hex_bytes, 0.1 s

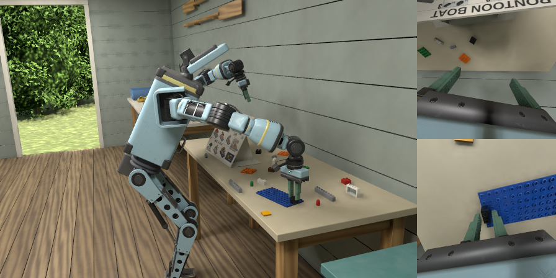R 324 578 1382, 1 100 0, -54 0 84, 25. L 228 288 2247, 31 95 1, -3 0 100, 110. Base. Camera 615, -1 23 97, 100 4 0

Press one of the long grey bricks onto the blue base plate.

80582A77C8018017E2B18800800800800800800000800800800
